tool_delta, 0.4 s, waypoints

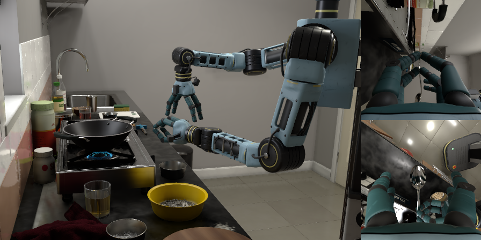R 20 311 1456, 3 100 8, 77 3 -64, 112, tips 19 -66 131, 19 66 131, -19 66 131, -19 -66 131. L -66 339 1358, -79 0 61, -2 -100 -3, 0, tips 18 5 131, 19 -7 131, -19 -8 131, -19 4 129. Camera 493, 0 22 97, 100 -2 0

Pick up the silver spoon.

R510535513502477511500t500501500i500501499m500500500r500500500 L553538458499502500500t500479487i500530479m500531479r500477486
